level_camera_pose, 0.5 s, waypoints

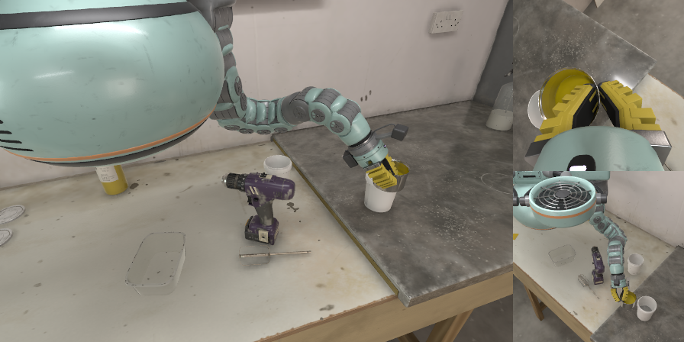R 295 382 544, 61 77 -21, -43 10 -90, 1. Camera 575, -3 54 84, 100 5 0
R574595386561577479457510410001

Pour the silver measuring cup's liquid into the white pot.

R574599386561577479457510410000
